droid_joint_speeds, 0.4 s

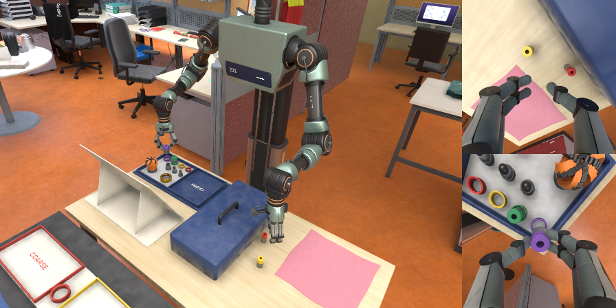R joints -30 38 115 33 -80 67, 272 -369 85, 0 0 -100, 62 -79 0, 21, tips 0 -19 145, 12 19 146, -12 19 147. L joints 8 21 90 17 -97 46, 460 380 119, 1 7 -100, -69 -72 -6, 23, tips 0 20 146, 12 -20 146, -12 -20 146. Torso joints 932. Base. Camera 1192 714 966, -68 -49 -55, -61 79 4

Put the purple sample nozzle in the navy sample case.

[0.05, -0.15, -0.16, -0.09, 0.06, -0.16, 0.95, 0.000, 0.000, 0.000, 0.000, 0.000, 0.000, 0.000, 0.000, 0.000, 0.00, 0.00, 0.01, 0.00, 0.00, 0.00, 0.81, 0.000, 0.000, 0.000, 0.000, 0.000, 0.000, 0.000, 0.000, 0.000, 0.000, 0.000, 0.000, 0.000]
